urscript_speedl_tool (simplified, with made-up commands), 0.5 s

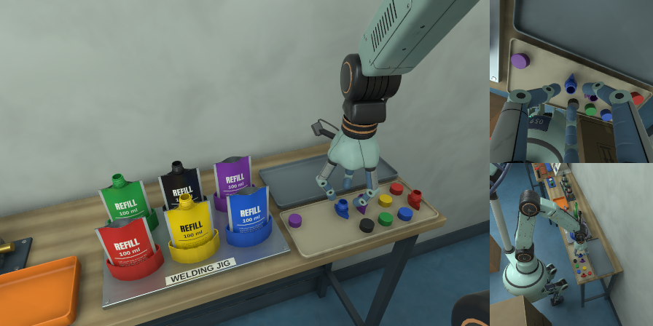R 189 457 486, 0 100 0, 99 0 16, 40, tips 0 -27 146, 25 14 147, -24 14 147. Camera 523, -3 61 79, 100 4 0

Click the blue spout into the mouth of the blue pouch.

speedl(in_tool([-0.001, -0.001, 0.040, 0.01, 0.00, 0.03]), a=5)
rq_move(203)
set_thumb([0.000, 0.008, 0.000])
set_index([-0.010, -0.005, 0.002])
set_middle([0.010, -0.006, 0.000])
